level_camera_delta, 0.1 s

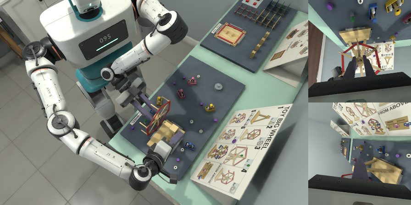R 63 785 259, 54 50 68, -31 87 -39, 0. L -38 790 347, 67 52 -54, 61 3 79, 27. Base. Camera 972, -4 89 46, 100 5 0

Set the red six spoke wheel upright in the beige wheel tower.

R500500500500500500501 L507497485500502497490 B500500500
